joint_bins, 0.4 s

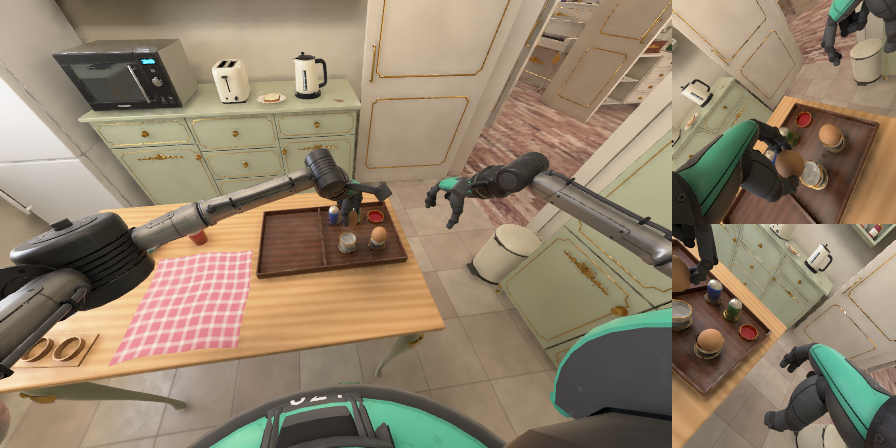R joints 12 69 -15 110 59 -58 17, 475 -350 142, 0 0 -100, 99 17 0, 68, tips 15 5 125, 24 88 125, 6 89 125, -10 40 66, -22 39 60. L joints 69 14 -79 90 43 -67 46, 495 -106 147, -1 -1 -100, -86 51 0, 33, tips 15 -21 125, 24 -70 125, 7 -69 125, -10 -42 58, -22 -41 52. Torso joints 368. Base. Head -8 46. Camera 90 -11 566, 67 -10 -74, -14 -99 0

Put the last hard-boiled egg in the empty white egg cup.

128 128 128 128 128 128 128 181 128 128 128 128 128 128 128 128 128 128 128 128 128 128 128 113 125 120 113 114 146 128 49 128 128 128 128 128 128 128 128 128 128 128 128 128 128 128 128 128 128 128 128 128
